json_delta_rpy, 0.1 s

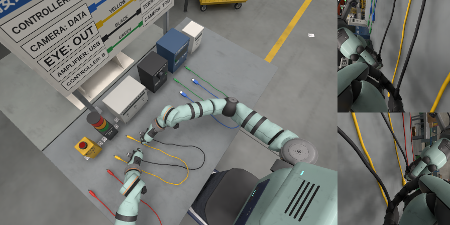R 621 53 32, 56 11 -82, -20 98 0, 6, tips 14 25 90, 15 51 91, 5 38 53. L 594 160 31, 55 14 -82, -25 97 0, 6, tips 14 -26 90, 15 -51 91, 5 -37 53. Base. Camera 410 145 821, 23 -31 -92, -76 -65 2

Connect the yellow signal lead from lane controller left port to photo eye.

{"right": {"position": {"x": 3.7, "y": 0.8, "z": -8.4}, "grip": 0.00, "thumb": {"thumb_x": 0.0, "thumb_y": -2.0, "thumb_z": 1.0}, "index": {"index_x": 0.0, "index_y": 1.0, "index_z": 1.0}}, "left": {"position": {"x": 2.7, "y": 1.4, "z": -8.2}, "grip": 0.00, "thumb": {"thumb_x": 0.0, "thumb_y": 4.0, "thumb_z": 2.0}, "index": {"index_x": 0.0, "index_y": -4.0, "index_z": 2.0}}}
